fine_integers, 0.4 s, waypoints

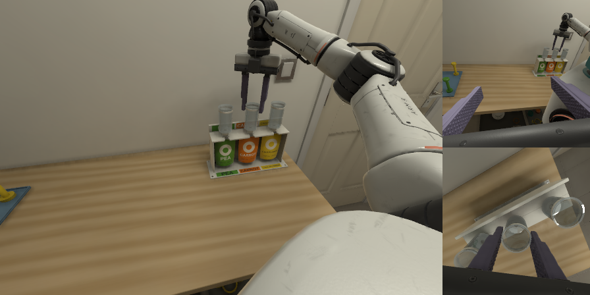R 484 -535 1119, 0 0 -100, -92 -39 0, 50. L 149 273 1325, 68 -65 -34, -61 -76 25, 128. Base. Head -43 36. Camera 134 -60 1370, 59 -55 -59, -68 -73 0
48382,-53523,111867,26204,-17274,34,4982,14905,27288,132478,21215,-5439,13399,12800,0,0,0,-7519,6274

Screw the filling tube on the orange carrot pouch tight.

48401,-53519,111708,16596,-26731,37,4646,14934,27252,132483,21220,-5442,13392,12800,-1,0,-4,-7514,6272
